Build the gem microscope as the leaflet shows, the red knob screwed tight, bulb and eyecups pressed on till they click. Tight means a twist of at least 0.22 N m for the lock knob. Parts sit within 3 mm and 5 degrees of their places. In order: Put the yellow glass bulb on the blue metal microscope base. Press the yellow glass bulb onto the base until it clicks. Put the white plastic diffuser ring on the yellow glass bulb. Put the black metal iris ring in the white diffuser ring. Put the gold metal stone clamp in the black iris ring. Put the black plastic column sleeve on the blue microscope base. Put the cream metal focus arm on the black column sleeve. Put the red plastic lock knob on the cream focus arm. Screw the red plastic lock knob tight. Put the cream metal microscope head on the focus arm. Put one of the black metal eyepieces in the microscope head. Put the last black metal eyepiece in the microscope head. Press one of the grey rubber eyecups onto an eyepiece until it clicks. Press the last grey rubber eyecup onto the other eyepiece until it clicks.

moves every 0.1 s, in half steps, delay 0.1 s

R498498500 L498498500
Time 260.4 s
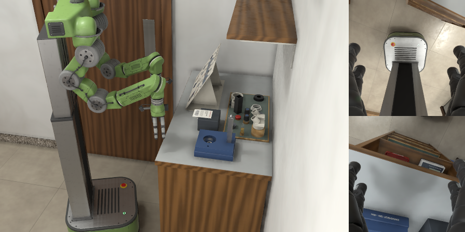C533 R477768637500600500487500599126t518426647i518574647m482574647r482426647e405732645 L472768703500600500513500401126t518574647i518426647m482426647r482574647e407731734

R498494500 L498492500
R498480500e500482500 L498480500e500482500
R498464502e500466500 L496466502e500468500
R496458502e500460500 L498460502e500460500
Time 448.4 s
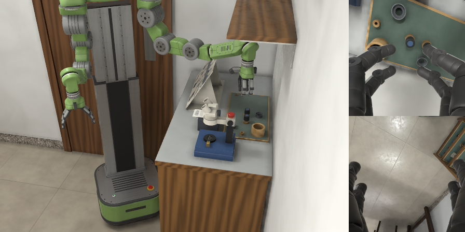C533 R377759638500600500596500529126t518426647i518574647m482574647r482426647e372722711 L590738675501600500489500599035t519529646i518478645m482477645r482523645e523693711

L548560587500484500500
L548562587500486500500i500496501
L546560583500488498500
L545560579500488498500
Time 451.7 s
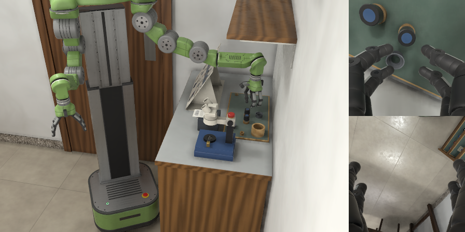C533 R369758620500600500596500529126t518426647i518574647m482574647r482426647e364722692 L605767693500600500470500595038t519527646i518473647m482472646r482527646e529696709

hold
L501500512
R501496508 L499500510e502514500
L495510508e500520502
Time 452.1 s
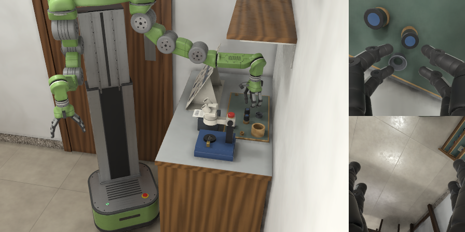C533 R368758620500600500596500529126t518426647i518574647m482574647r482426647e364722692 L605767693500600500470500595038t519527646i518473647m482472646r482527646e529696709

L493522507e500516504
L493530505498500500500e499508506
L491540505e501506506
L495532506
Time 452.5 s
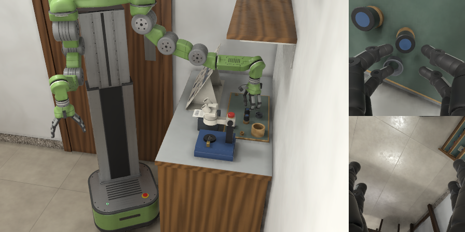C533 R368759619500600500596500529126t518426647i518574647m482574647r482426647e364722692 L604773694499600500470500595038t519527646i518473647m482472646r482527646e529700710

L497520506
L498508504
hold
R496500502
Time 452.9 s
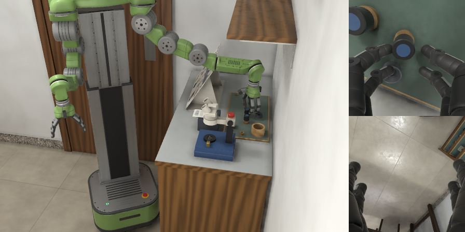C533 R369759620500600500596500529126t518426647i518574647m482574647r482426647e364722692 L604777695499600499470500595039t519527646i518473647m482472646r482527646e529700710

hold
hold
hold
L498496502
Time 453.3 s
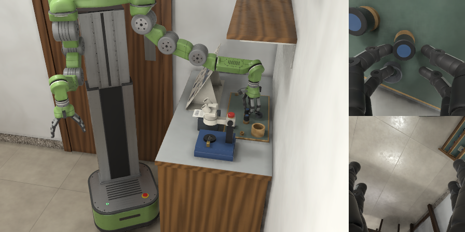C533 R368759620500600500596500529126t518426647i518574647m482574647r482426647e364722692 L604777695500600500470500595039t519527646i518473647m482472646r482527646e529700710

L496494500
hold
hold
L496498498
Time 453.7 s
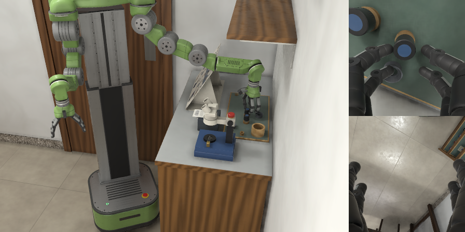C533 R368759620500600500596500529126t518426647i518574647m482574647r482426647e364722692 L604777695500600499470500595039t519527646i518473647m482472646r482527646e529701710

L496500496
L496500498
L496498500
hold
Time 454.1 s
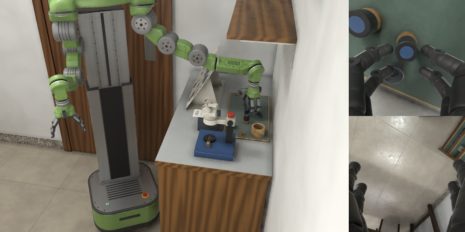C533 R368759620500600500596500529126t518426647i518574647m482574647r482426647e364722692 L604777694500600500470500595039t519527646i518473647m482472646r482527646e529700709

hold
Lt500498500i500503500m500502500r500498500
Lt500493500i500509500m500508500r500492500
Lt500489500i500512500m500512500r500489500
Lt500498500i500505499m500505499r500496499
Lt500488496i500520492m500519493r500481493
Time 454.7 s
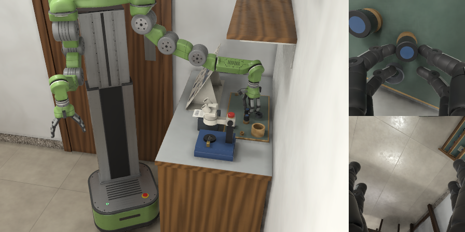C533 R368759620500600500596500529126t518426647i518574647m482574647r482426647e364722692 L603777694500600499470500595027t519522646i518478647m482478647r482521646e529700709

Lt500476488i500536480m500532482r500468482
Lt500468483i500543473m500538476r500461476
Li500541474m500526483r500474483
Lt500467483i500544474m500527484r500473484
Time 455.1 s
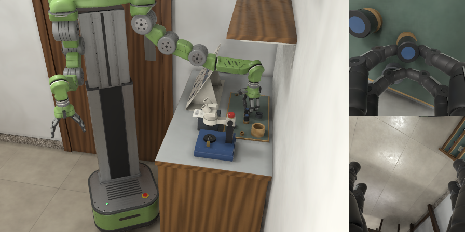C533 R368759620500600500596500529126t518426647i518574647m482574647r482426647e364722692 L603777694500600500470500595023t519520646i518481645m482495640r482505640e529701709

hold
Li500544473m500527483
L496494502
L496482502
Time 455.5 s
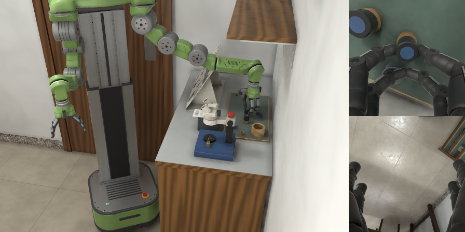C533 R368759620500600500596500529126t518426647i518574647m482574647r482426647e364722692 L603777694500600500470500595023t519519645i518480646m482495641r482505641e529701709

L496466500
L494438497498500496500
L491412491499498494500
L478400474499498492500
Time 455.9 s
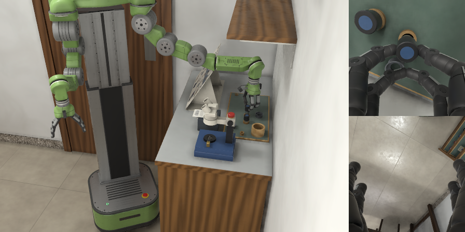C533 R369759620500600500596500529126t518426647i518574647m482574647r482426647e364722692 L603770693501600499470501595023t519519645i518480646m482495641r482505641e527702710

L464400456499496492500
L451410445497494490500
L443416438497494488500
L436424434497494486500
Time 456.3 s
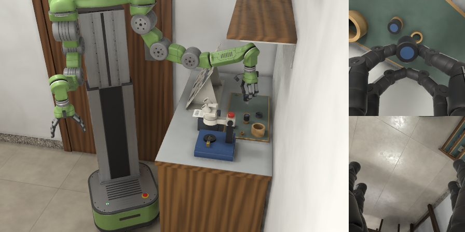C533 R368759620500600500596500529126t518426647i518574647m482574647r482426647e364722692 L597749685510600497467506594023t519519645i518480646m482495641r482505641e519704707

L432426433495494486500
L428430433493494485500
L426432433494494483500
L426438433494492481500
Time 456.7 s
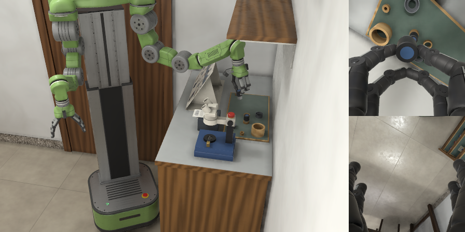C533 R368759620500600500596500529126t518426647i518574647m482574647r482426647e364722692 L583733670522597494464514592023t519519645i518480646m482495641r482505641e506707702

L422440432494492481500
L420442432494492481500
L418444430494492481500e446498475
L416448430492492481500e446498475
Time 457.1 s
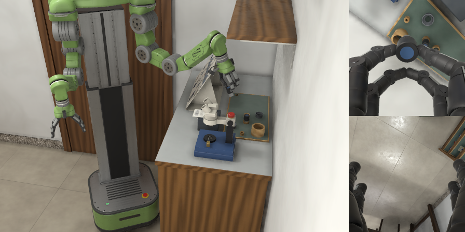C533 R368759620500600500596500529126t518426647i518574647m482574647r482426647e364722692 L567719655537592491461524589023t519519645i518480646m482495641r482505641e494709697

L414454432492494481500e448502473
L412462431492494481500e448504471
L412468429492494481500e448502473
L412482431494494483500
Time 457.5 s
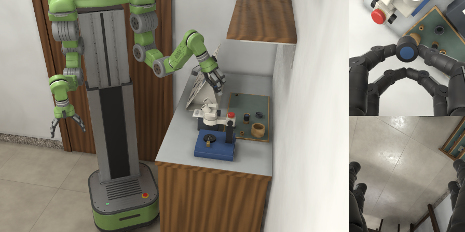C533 R368759620500600500596500529126t518426647i518574647m482574647r482426647e364722692 L548709639551585488461535585023t519519645i518480646m482495641r482505641e483709691

L414494434493496487500
L429510445493496489500
L446520459495498491500
L466522477
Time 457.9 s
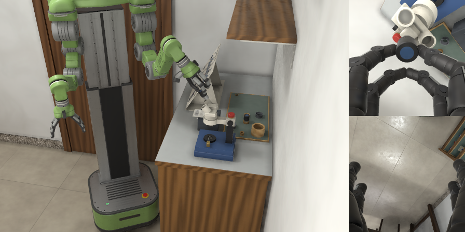C533 R368759620500600500596500529126t518426647i518574647m482574647r482426647e364722692 L531708625561578487462544582023t519519645i518480646m482495641r482505641e472711686

L483518490498500498500
L492508497
L498502502
hold
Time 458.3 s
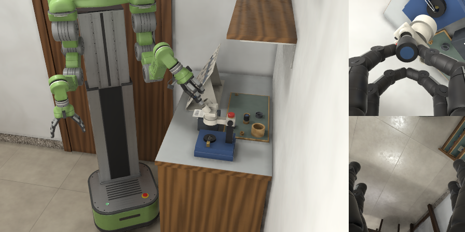C533 R368759620500600500596500529126t518426647i518574647m482574647r482426647e364722692 L526712621563576486463546581023t519519645i518480646m482495641r482505641e469714686

hold
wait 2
L500500502
L502500504
hold
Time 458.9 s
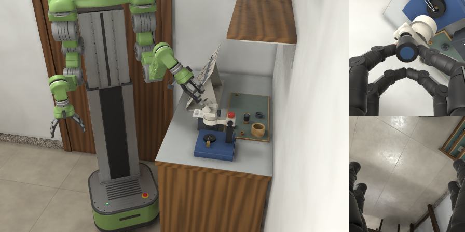C533 R368759620500600500596500529126t518426647i518574647m482574647r482426647e364722692 L526712621563576486463546581023t519519645i518480646m482495641r482505641e470714686

hold
hold
L502502500
L504504496500500502500
L504504496
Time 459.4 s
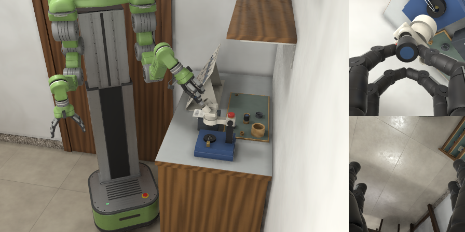C533 R368759620500600500596500529126t518426647i518574647m482574647r482426647e364722692 L526712621563576486463546581023t519519645i518480646m482495641r482505641e470715686

L504504498500500502500
hold
L500500502
hold
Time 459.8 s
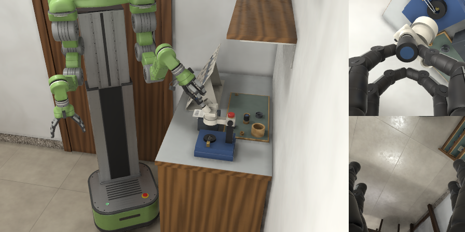C533 R368759620500600500596500529126t518426647i518574647m482574647r482426647e364722692 L527713620562577486462545581023t519519645i518480646m482495641r482505641e471714685

hold
Lt499469484i501545473r500473482
Li501545473
L502500502i501545473
L504504502i501545473
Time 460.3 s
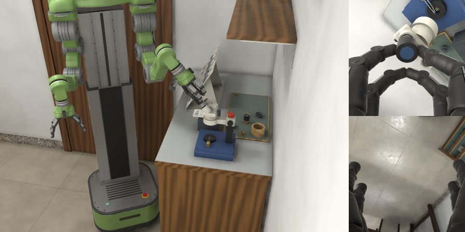C533 R368759620500600500596500529126t518426647i518574647m482574647r482426647e364722692 L527713620562577486462545581023t518519645i518480646m482495641r482505641e471715685

L506506503i501545473
L506506501i501545473
L506506501
hold
